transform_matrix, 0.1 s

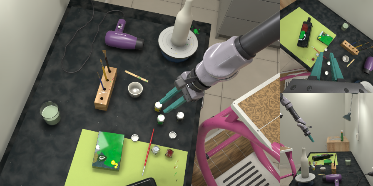R 420 414 315, 18 47 -86, 97 -21 9, 22. Camera 136 761 1190, 37 -30 -88, -55 -83 6
matrix: 0.142 0.973 0.184 0.420 0.856 -0.214 0.471 0.414 0.497 0.091 -0.863 0.315; gripper: 0.022

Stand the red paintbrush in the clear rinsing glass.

matrix: -0.026 0.999 0.022 0.423 0.878 0.012 0.479 0.417 0.479 0.032 -0.877 0.281
